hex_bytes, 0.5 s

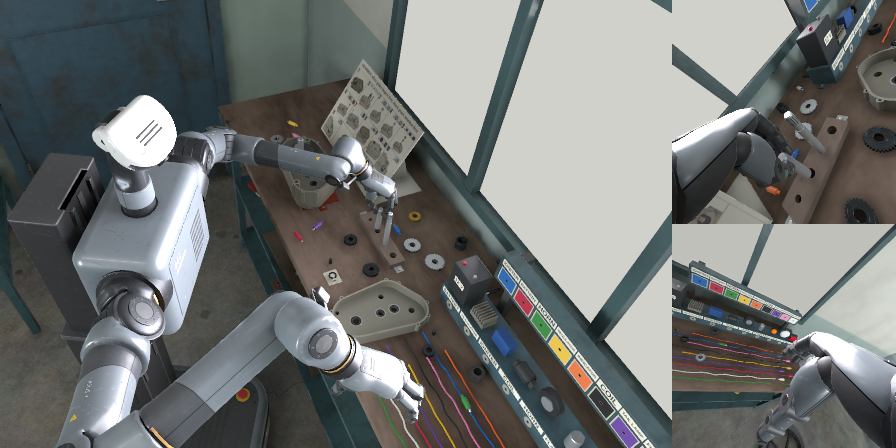R 103 854 400, 0 100 0, 100 0 -9, 96, tips 17 -13 122, 29 106 123, 6 107 125, -18 107 121. L 186 1193 1119, 5 100 0, -99 5 11, 7, tips 17 -35 123, 25 -59 125, 6 -58 125, -13 -41 59. Base. Camera 1303, 4 75 66, 100 -5 0

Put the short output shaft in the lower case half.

80080080080080080000080080080080080080080080080080080080053BBEA56F8058119A3FFF8008008008008008008008008007FF7F37EE800800800
